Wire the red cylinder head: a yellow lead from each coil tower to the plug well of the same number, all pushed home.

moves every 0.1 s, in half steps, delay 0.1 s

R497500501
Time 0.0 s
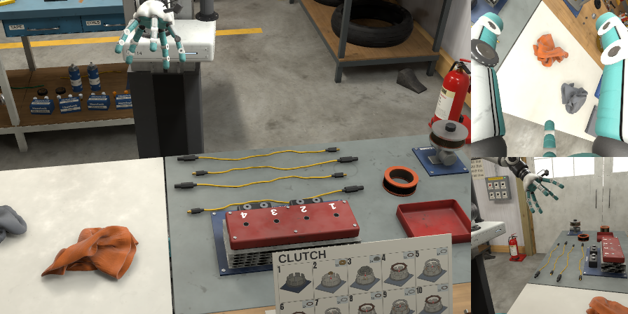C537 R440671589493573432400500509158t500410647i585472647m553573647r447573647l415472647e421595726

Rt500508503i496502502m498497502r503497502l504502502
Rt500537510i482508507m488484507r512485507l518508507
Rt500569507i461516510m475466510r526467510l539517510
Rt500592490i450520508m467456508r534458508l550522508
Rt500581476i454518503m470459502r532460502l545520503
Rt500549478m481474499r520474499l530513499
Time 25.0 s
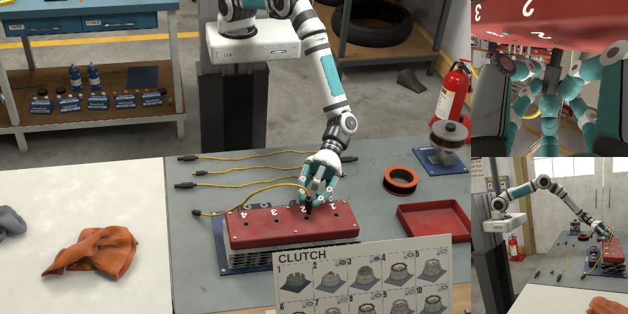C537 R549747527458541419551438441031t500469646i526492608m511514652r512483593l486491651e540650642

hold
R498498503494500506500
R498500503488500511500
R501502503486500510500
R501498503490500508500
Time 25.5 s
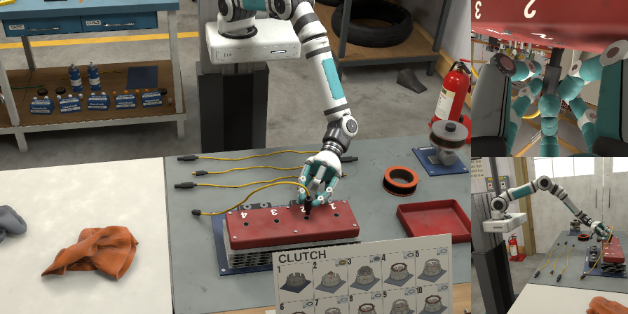C537 R549748527456535417554437444031t500469646i526492608m511514652r512483593l486491651e541652641

R499498504495500504500
hold
hold
hold
hold
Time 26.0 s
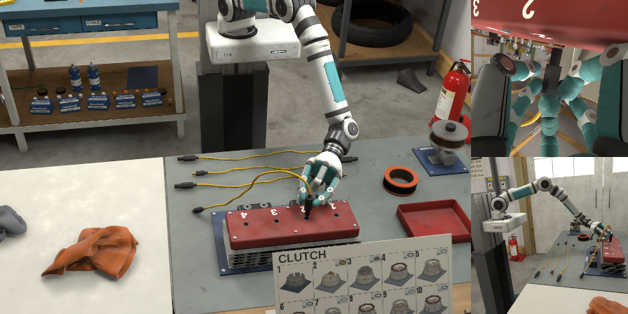C537 R550747527455531416556437446031t500469646i525492608m511514652r512483593l486491651e542654641

hold
hold
hold
hold
hold
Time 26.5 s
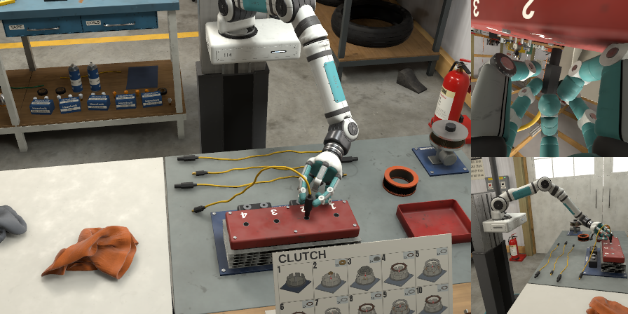C537 R550747527455531416556437446031t500469646i525492608m511514652r512483593l486491651e542654641

hold
hold
hold
hold
hold
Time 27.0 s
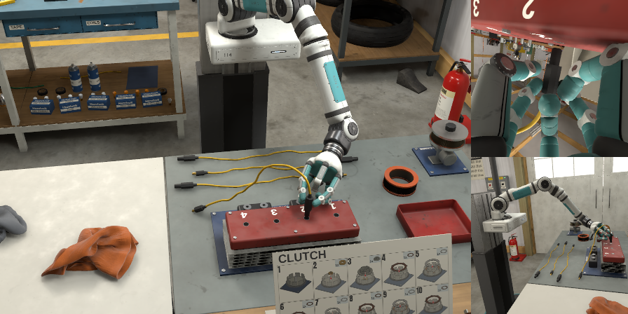C537 R550747527455531416556437446031t500469646i525492608m511514652r512483593l486491651e542654641

hold
R496502499504500498500
R495506497511500495500
R495506497508500496500
R495508497
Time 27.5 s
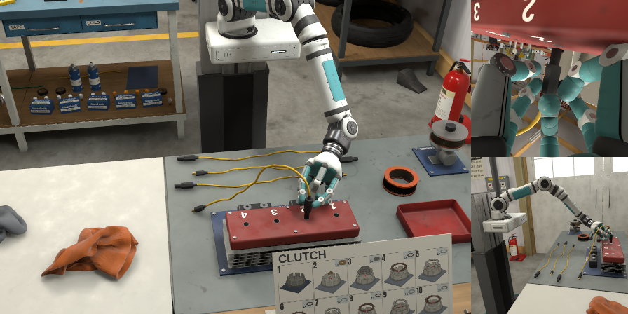C537 R549748527456537418554438443031t500469646i525492608m511514652r512483593l486491651e541654641

R497510501
R499512502
R499512502
hold
Rm497496498l503504499
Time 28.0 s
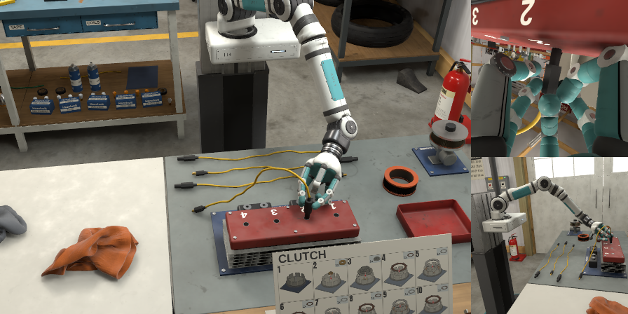C537 R550749526457538418553437443031t500469646i523493608m511514652r512483593l486491651e540654641

hold
R496510502
hold
hold
hold
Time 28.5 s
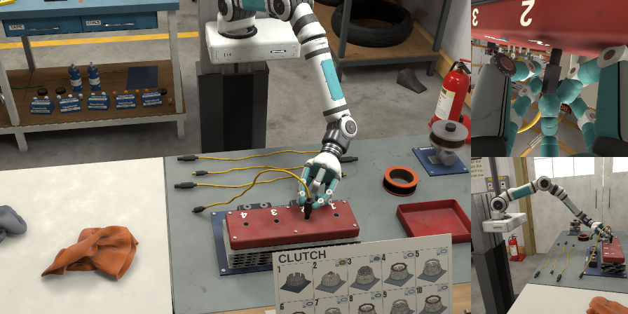C537 R550749526458539418553437443030t500469646i523494607m511514652r512483593l486491652e540653641

hold
hold
hold
R497508501
R497502501
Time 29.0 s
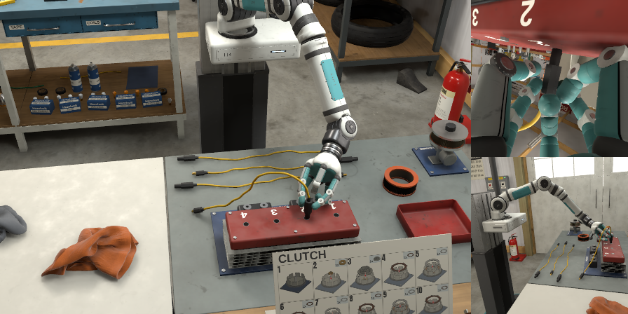C537 R550749526458539418553437443030t500469646i523493607m511514652r512483593l486491652e540653641

R496494502
R498490503
R498486503
R498488503
hold
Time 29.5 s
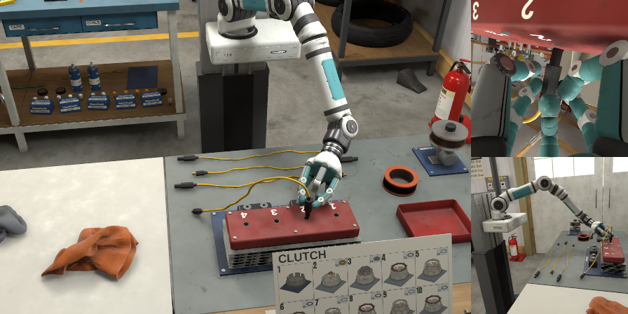C537 R549748526456537418554438443030t500469646i526492608m511514652r512483593l486491652e540653641

hold
hold
hold
R497502501495500504500
R497506501493500507500
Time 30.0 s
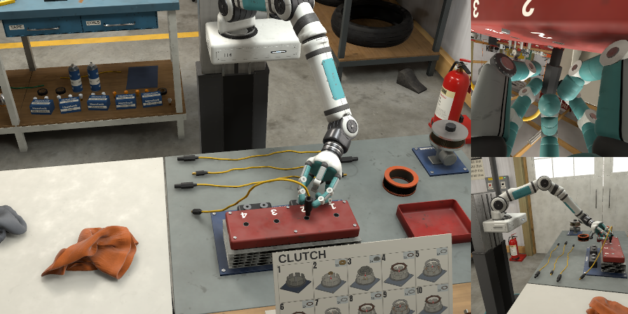C537 R549747526456536418554438444030t500469646i526492608m511514652r512483593l486491652e541653641

R498510499496500507500
R495512497
R495516497
R496518499
R496518499
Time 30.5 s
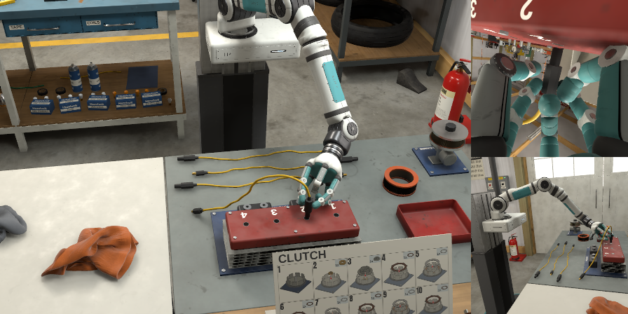C537 R550748526456534417555438445031t500469646i524493608m511514652r512483593l486491652e541655640

hold
hold
hold
hold
hold
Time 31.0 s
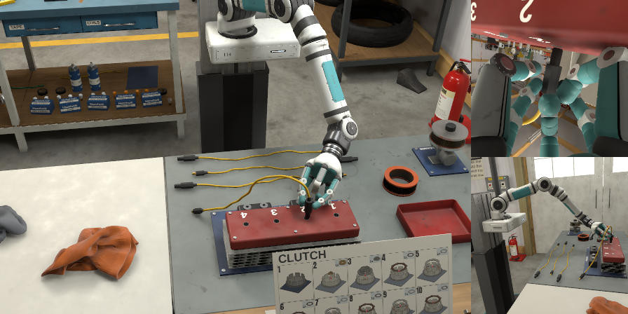C537 R550749526457535417555438445031t500469646i523494607m511514652r512483593l486491652e541655640

hold
hold
hold
hold
hold
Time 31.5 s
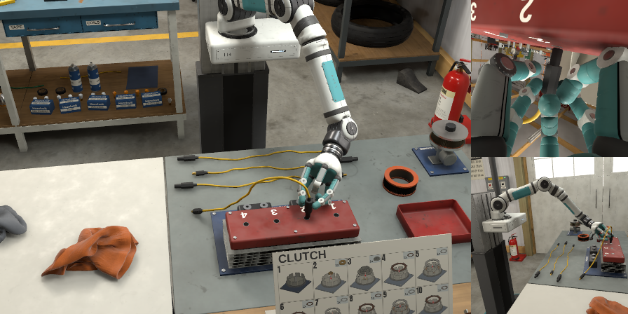C537 R550749526457535417555438444031t500469646i523494607m511514652r512483593l486491652e541655640

R496506499
R494500501
R499494509
R502492518
R502492516
